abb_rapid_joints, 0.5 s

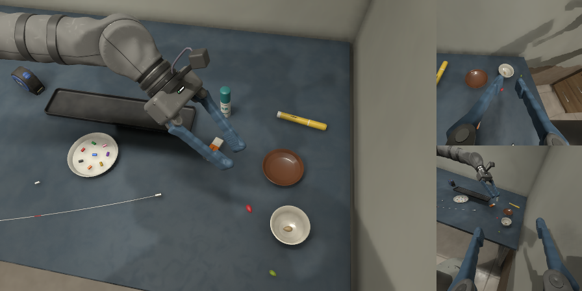R joints 52 50 -41 126 -106 62 -50, 480 -40 320, 27 87 -42, 93 -12 35, 124. L joints -26 79 19 116 -79 51 -49, 483 347 184, 50 -65 -58, -71 -69 16, 30. Camera 399 74 707, 11 49 -87, 96 -28 -3
T_ROB_R: MoveAbsJ [51.5,50.0,-41.2,126.1,-106.0,62.0,-50.3], vmax, fine, tool0;
T_ROB_R: g_MoveTo 124.0;
T_ROB_L: MoveAbsJ [-26.2,78.6,19.4,116.0,-79.0,51.2,-49.5], vmax, fine, tool0;
T_ROB_L: g_MoveTo 29.9;

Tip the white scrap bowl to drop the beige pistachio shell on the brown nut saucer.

T_ROB_R: MoveAbsJ [51.5,50.0,-41.2,126.1,-105.9,61.9,-50.4], vmax, fine, tool0;
T_ROB_L: MoveAbsJ [2.7,80.6,-13.2,113.0,-78.6,47.1,-47.6], vmax, fine, tool0;
